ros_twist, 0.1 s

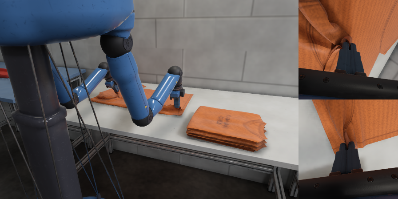R 536 -318 60, 26 0 -97, 97 0 26, 4. L 639 155 67, 53 1 -85, 85 0 53, 2. Base. Camera -589 -615 599, 85 36 -40, 38 -93 -3

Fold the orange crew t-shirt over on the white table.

right_twist: {linear: {x: 0.023, y: -0.006, z: 0.008}, angular: {x: 0.02, y: 0.09, z: 0.00}}
right_gripper: {position: 0.006}
left_twist: {linear: {x: 0.025, y: 0.003, z: 0.017}, angular: {x: 0.02, y: 0.08, z: 0.00}}
left_gripper: {position: 0.000}
cmd_vel: {linear: {x: 0.000, y: 0.000}, angular: {z: 0.00}}
